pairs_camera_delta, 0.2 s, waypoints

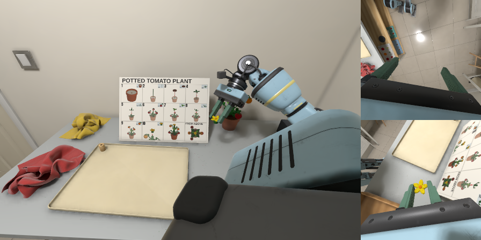R 137 -9 558, -50 86 14, -55 -44 71, 32. L -413 170 -181, 0 85 53, -50 46 -74, 110. Base. Head -60 32. Camera 459, 0 -85 -53

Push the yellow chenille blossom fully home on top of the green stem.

R: position x=+31 y=-32 z=+31 rotation rx=+3.0 ry=+12.0 rz=+1.6 grip=-10 | L: position x=+0 y=+0 z=+0 | base forward=+0 left=+0 turn_left=+0.0
